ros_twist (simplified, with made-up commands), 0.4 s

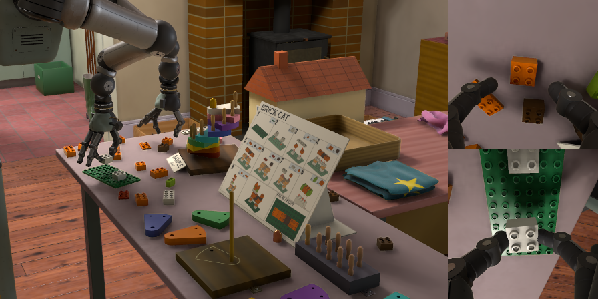R 280 82 64, -3 -2 -100, -93 -36 4, 25, tips 0 -23 144, 23 82 144, 0 20 146, -23 82 144. L 567 278 52, -6 4 -100, 66 -75 -6, 53, tips 0 36 145, 23 -103 129, 0 -35 147, -23 -103 129. Base. Camera -237 -1872 757, 41 85 -32, 90 -44 -1

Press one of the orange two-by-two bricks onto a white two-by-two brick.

right_twist: {linear: {x: -0.023, y: 0.043, z: -0.051}, angular: {x: 0.02, y: -0.01, z: -0.14}}
right_gripper: {position: 0.010}
right_thumb: {thumb_x: 0.000, thumb_y: 0.000, thumb_z: 0.000}
right_index: {index_x: 0.000, index_y: 0.000, index_z: 0.000}
right_middle: {middle_x: 0.000, middle_y: 0.000, middle_z: 0.000}
right_ring: {ring_x: 0.000, ring_y: 0.000, ring_z: 0.000}
left_twist: {linear: {x: 0.002, y: 0.002, z: -0.007}, angular: {x: 0.01, y: 0.00, z: -0.02}}
left_gripper: {position: 0.054}
left_thumb: {thumb_x: 0.000, thumb_y: 0.000, thumb_z: 0.000}
left_index: {index_x: 0.000, index_y: 0.000, index_z: 0.000}
left_middle: {middle_x: 0.000, middle_y: 0.000, middle_z: 0.000}
left_ring: {ring_x: 0.000, ring_y: 0.000, ring_z: 0.000}
cmd_vel: {linear: {x: 0.000, y: 0.000}, angular: {z: 0.000}}
